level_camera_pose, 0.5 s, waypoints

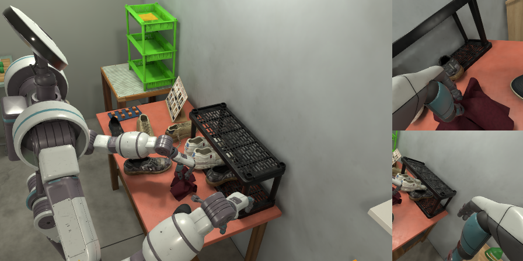R 208 1009 803, 12 98 14, 67 -18 72, 108, tips 21 -6 153, 30 122 155, 6 122 154. L 31 1329 1325, 1 100 0, -97 1 -23, 3, tips 21 -37 153, 32 -61 155, 7 -59 154. Base. Camera 1399, 4 61 79, 100 -7 0
R552752451512598514567482572108t500500500i500500500m500500500 L508832581501600500403501477003t500500500i500500500m500500500 B500500500

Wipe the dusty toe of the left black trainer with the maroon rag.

Rt500499500i500499500 L503812587507600500401507509000t503474492i497517493m500506497
